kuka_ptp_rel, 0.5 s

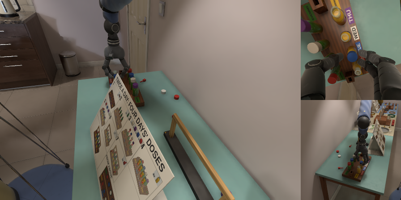R joints 95 16 -112 104 -69 0 42, 678 41 107, 0 0 -100, -72 69 0, 41, tips 0 -33 176, 15 31 178, -15 31 178. Torso joints 761. Camera 337 -680 543, 51 59 -62, 79 -62 6

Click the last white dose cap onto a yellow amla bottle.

PTP_REL {A1 1.82, A2 1.54, A3 0.94, A4 -0.29, A5 -1.16, A6 2.12, A7 -1.73}
GRIP(43.6)
